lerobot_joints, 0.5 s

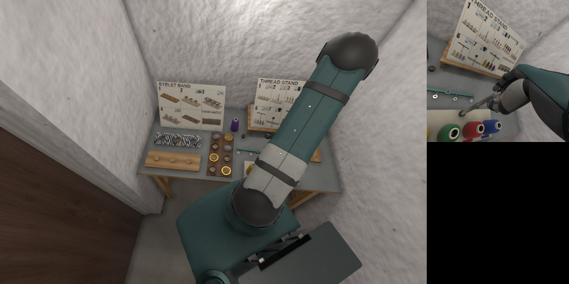R joints 62 45 135 -39 2, 273 -369 276, 3 -2 -100, 45 -89 4, 25, tips 15 27 124, 21 66 125, 4 67 125. Torso joints 917. Base. Camera 2 142 1073, 46 -23 -86, -44 -90 0
{"j1.pos": 62.1, "j2.pos": 44.8, "j3.pos": 135.1, "j4.pos": -39.0, "j5.pos": 1.8, "grip.pos": 26, "thumb_x.pos": 15.1, "thumb_y.pos": 26.8, "thumb_z.pos": 124.1, "index_x.pos": 20.7, "index_y.pos": 66.5, "index_z.pos": 125.2, "middle_x.pos": 4.2, "middle_y.pos": 66.7, "middle_z.pos": 125.4, "t1.pos": 916.9, "forward.pos": 0.0, "left.pos": 0.0, "turn_left.pos": 0.0}

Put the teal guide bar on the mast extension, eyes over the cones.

{"j1.pos": 62.2, "j2.pos": 37.6, "j3.pos": 137.8, "j4.pos": -34.5, "j5.pos": 1.7, "grip.pos": 26, "thumb_x.pos": 15.0, "thumb_y.pos": 26.2, "thumb_z.pos": 124.5, "index_x.pos": 20.6, "index_y.pos": 67.1, "index_z.pos": 125.7, "middle_x.pos": 4.2, "middle_y.pos": 66.6, "middle_z.pos": 125.4, "t1.pos": 916.9, "forward.pos": 0.0, "left.pos": 0.0, "turn_left.pos": 0.0}
